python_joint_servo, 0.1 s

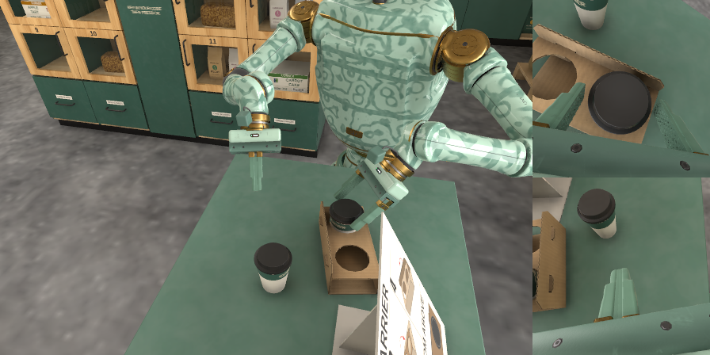R joints 79 10 -54 82 74 -88 -139, 663 31 131, 51 44 -74, 66 -75 1, 0. L joints 62 58 -49 118 -137 73 -5, 565 207 90, 54 -41 -73, -61 -79 -1, 86. Torso joints 231. Base. Camera 1121 464 666, -58 -51 -63, -64 77 -3
right.servo_j([1.386, 0.176, -0.951, 1.427, 1.296, -1.539, -2.427])
right.gripper.move(0.000)
left.servo_j([1.084, 1.008, -0.855, 2.067, -2.393, 1.274, -0.093])
left.gripper.move(0.086)
torso.move(0.231)
base.move(0.000, 0.000, 0.000)

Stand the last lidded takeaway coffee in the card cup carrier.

right.servo_j([1.386, 0.175, -0.950, 1.423, 1.296, -1.537, -2.430])
left.servo_j([1.129, 1.056, -0.823, 2.098, -2.328, 1.324, -0.118])
left.gripper.move(0.105)
